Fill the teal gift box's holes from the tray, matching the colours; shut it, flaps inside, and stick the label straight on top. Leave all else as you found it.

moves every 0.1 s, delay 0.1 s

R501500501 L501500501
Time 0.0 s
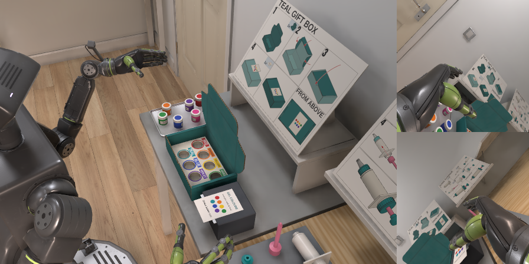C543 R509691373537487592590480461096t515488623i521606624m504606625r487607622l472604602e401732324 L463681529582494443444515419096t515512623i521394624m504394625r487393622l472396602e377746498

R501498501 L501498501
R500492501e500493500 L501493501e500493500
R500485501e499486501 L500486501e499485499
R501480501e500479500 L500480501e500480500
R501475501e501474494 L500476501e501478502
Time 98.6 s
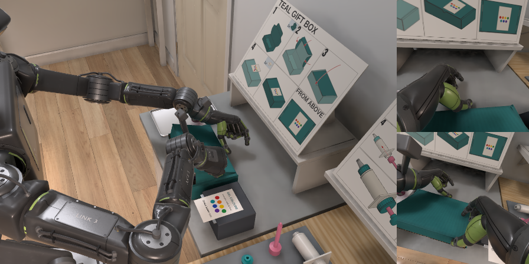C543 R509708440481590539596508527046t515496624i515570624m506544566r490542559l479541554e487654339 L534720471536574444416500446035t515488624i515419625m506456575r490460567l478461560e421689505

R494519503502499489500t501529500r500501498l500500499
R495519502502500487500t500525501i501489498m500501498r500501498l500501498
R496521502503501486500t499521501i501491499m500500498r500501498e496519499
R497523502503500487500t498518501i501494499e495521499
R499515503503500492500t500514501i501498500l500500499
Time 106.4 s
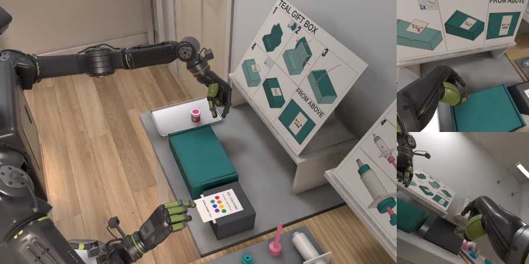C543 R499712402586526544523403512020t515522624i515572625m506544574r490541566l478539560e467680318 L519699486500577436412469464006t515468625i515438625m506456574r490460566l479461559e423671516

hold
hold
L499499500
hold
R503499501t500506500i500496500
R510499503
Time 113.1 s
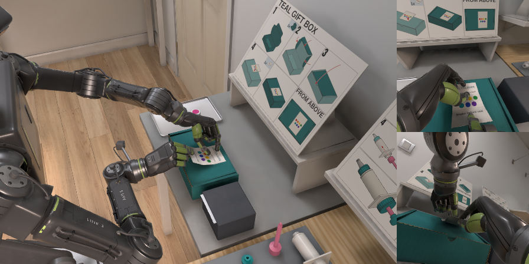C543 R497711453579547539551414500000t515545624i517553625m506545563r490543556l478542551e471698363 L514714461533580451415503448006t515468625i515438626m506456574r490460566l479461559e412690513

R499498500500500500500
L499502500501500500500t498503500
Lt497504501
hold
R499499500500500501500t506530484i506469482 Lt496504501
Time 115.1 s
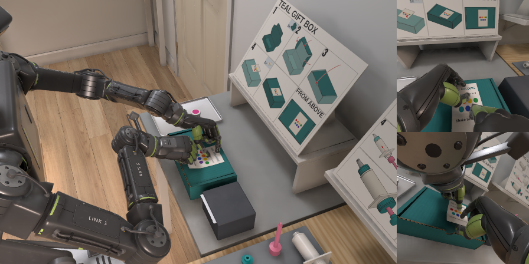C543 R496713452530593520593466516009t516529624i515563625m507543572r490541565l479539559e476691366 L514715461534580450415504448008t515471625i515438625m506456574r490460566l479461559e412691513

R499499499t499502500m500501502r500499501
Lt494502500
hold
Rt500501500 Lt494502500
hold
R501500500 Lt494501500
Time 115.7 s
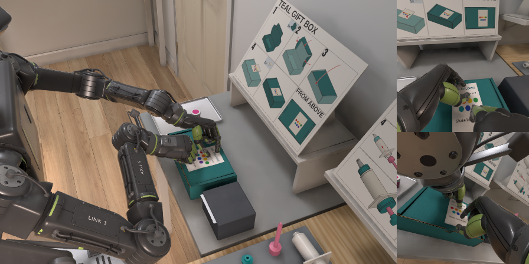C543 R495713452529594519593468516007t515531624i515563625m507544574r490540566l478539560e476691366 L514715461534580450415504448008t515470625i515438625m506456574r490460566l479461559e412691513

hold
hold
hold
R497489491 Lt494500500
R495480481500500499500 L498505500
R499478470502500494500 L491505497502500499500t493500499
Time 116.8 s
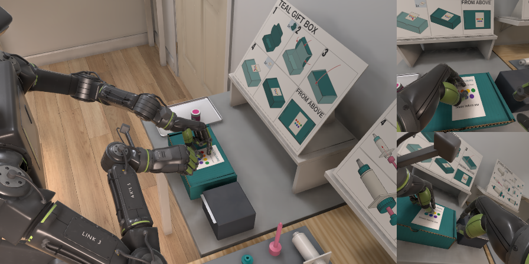C543 R499700428549583527583446513007t515531624i515563625m507544574r490540566l478539560e475684336 L505715457537579452415508448002t513464623i515438625m506456574r490460566l479461559e405695514

R507488466505500488500e485486457 L486504496500500502500t497510502
R504492476503500492500e488489471 L496504500499500504500t497510502
R503495488501500496500 L508503504498500506500t497510502
L516503506498500507500t497510502
L520503508499500506500
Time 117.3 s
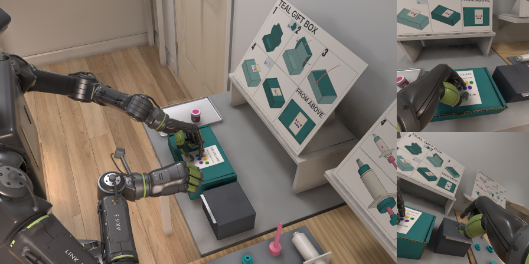C543 R503695414561572532574433509007t515531624i515563625m507544574r490540566l478539560e471679322 L503715457533580450415502448011t512473625i515438625m506456574r490460566l479461559e407694514

R500500500 L522504508499500505500t499500500
L523503509t499495500
L520502509500500502500t499493499e514490496
L513496507t499491499i499496501
L506488506500499501500t499492498i499494501
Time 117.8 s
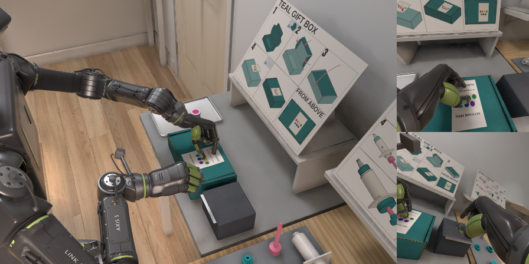C543 R503695414561573532574434509007t515531624i515563625m507544574r490540566l478539560e470679322 L514715461527581448415495448011t513475626i516441625m506456574r490460566l479461559e415689512

L501474512499501503500t501495499i499495501
L498463522498503505500t502498499i500499500
L496464535496503507500t502500500i500501500
L496471544495504509500
L496474547495505509500
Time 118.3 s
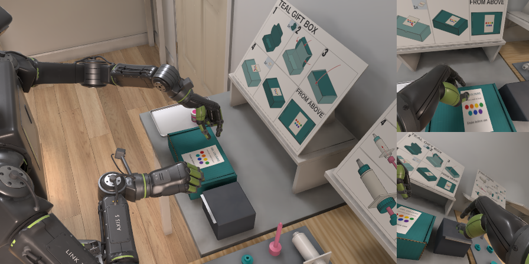C543 R503695414561573532574434509007t515531624i515563625m507544574r490540566l478539560e470679322 L513701473518581444414485451007t514469624i515437625m506456574r490460566l479461559e415678520

L496475544495505509500
L497479536495504508500
L497484526497503506500
L498491514499502503500
hold
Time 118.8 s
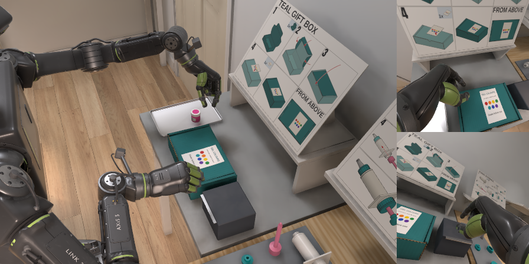C543 R503695415561573532574434509007t515531624i515563625m507544574r490540566l478539560e470679322 L511690492502577436414469460007t515469624i515438625m506456574r490460566l479461559e416670523

hold
hold
hold
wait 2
R499499500501500499500
hold
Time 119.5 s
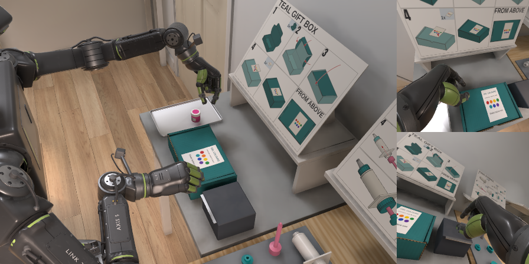C543 R503695415561572532574433509007t515531624i515563625m507544574r490540566l478539560e470679322 L511690492502577436414469460007t515469624i515438625m506456574r490460566l479461559e416670523

R499499500
hold
hold
L497506486501499498500
L496515471502498497500
L495521460503497496500e497515495
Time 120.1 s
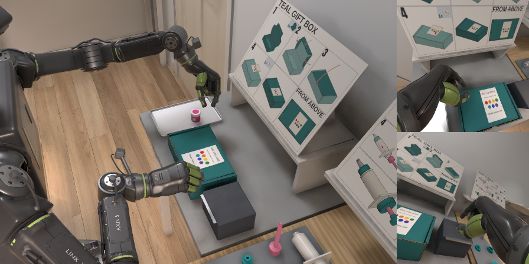C543 R503695415562572532574433509007t515531624i515563625m507544574r490540566l478539560e470679322 L511694486504578438414472458007t515469624i515438625m506456574r490460566l479461559e415673522

L494523454503496495500e500516492
R499499500 L494525451503495495500
L494525453503496495500
L496522464503497496500
L497520477502498498500
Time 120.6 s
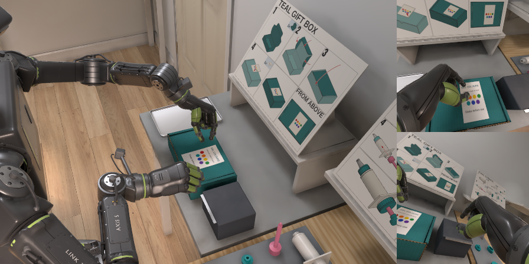C543 R503695415562572532574433508007t515531624i515563625m507544574r490540566l478539560e470680322 L509707462515581444415482450007t515469624i515438625m506456574r490460566l479461559e416683516

L498519489501499499500
L500518497
L504513502
L507508503
L509504504
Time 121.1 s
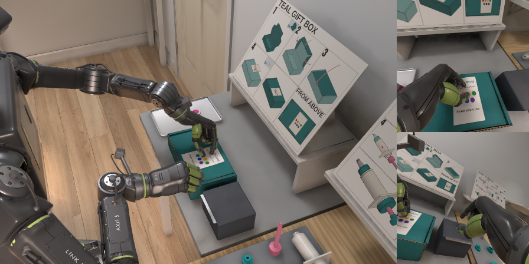C543 R503695415562572532574433509007t515531624i515563625m507544574r490540566l478539560e470680322 L511715460517582445415483450004t515469624i516443624m506456574r490460566l479461559e416686513

L510502504i499494502
L507501503i498491502
Li498489503
Li498488503
Li498487503
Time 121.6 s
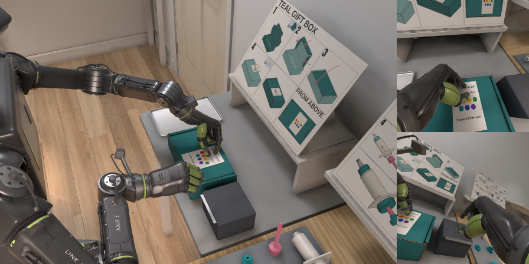C543 R503695415562572532574433508007t515531624i515563625m507544574r490540566l478539560e470680322 L514715461517581444415483450004t515469624i516443624m506456574r490460566l479461559e418686512

Rt500493500i500507500 Lt500505500i498481502
Rt500481500i500519500 L500502502t500517500i498466500
Rt500479500i500520500 L501503503t500521500i499458498
L501505503i499459497
L501506502i499468496
Li498488498
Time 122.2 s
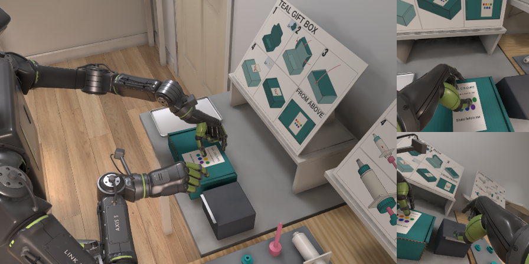C543 R503695414562572532574433508038t515510624i515583625m507544574r490540566l478539560e470680322 L514716461517582445415483449045t515489624i516402623m506456574r490460566l479461559e418686511

L500496501i500513503
L498484502i500519504
L497473504i500516503e504486507
L497469516499501502500
L496469529497503503500i500503500
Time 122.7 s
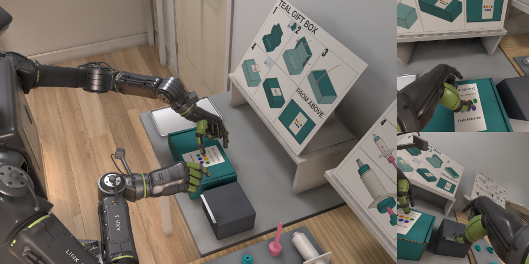C543 R503695415562572532574433508040t515509624i515584625m507544574r490540566l478539560e470679322 L515711462517582445415483449041t515491624i515413625m506456574r490460566l479461559e419683513

L496471538496504504500
L495474541496505505500
L495476542497505505500
L495477540497505504500
L495481532497504503500
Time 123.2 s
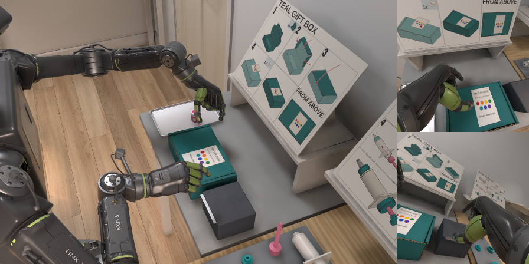C543 R503695415562572532574433509040t515509624i515584625m507544574r490540566l478539560e470679322 L512695484505579438414473458040t515491624i515416625m506456574r490460566l479461559e416672522

L496487523498502502500
L498493512
hold
hold
hold
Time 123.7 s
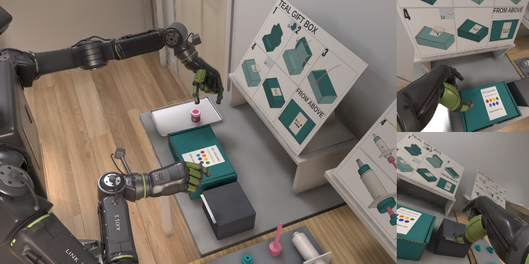C543 R503695415562572532574433509040t515509624i515584625m507544574r490540566l478539560e470679322 L511690492501577436413469461040t515491624i515416625m506456574r490460566l479461559e415669524

hold
hold
hold
hold
hold
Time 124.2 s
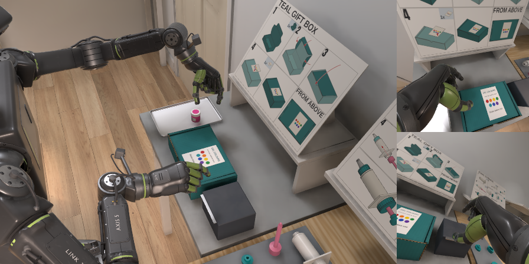C543 R503695415562572532574433509040t515509624i515584625m507544574r490540566l478539560e470679322 L511690492501577436413469461040t515491624i515416625m506456574r490460566l479461559e415669524

hold
hold
hold
hold
hold
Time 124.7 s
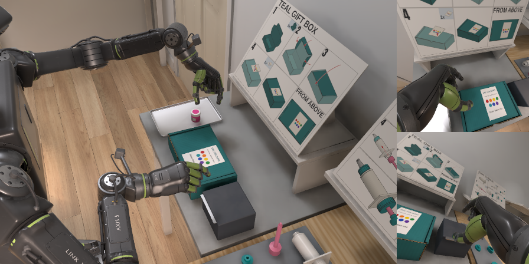C543 R503695415562572532574433509040t515509624i515584625m507544574r490540566l478539560e470679322 L511690492501577436413469461040t515491624i515416625m506456574r490460566l479461559e415669524

done
